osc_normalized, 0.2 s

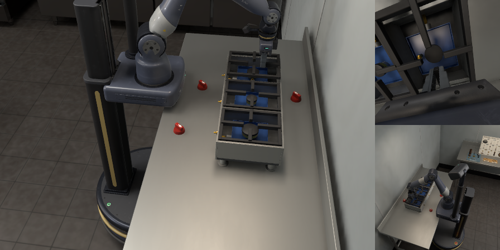R 502 87 152, 0 0 -100, -1 100 0, 12. Base. Camera 410 -1354 1095, -11 73 -67, 99 15 0

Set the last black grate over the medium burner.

[-0.003, -0.004, -0.023, -0.006, -0.005, 0.001, 1.00, 0.000, 0.000, 0.000]
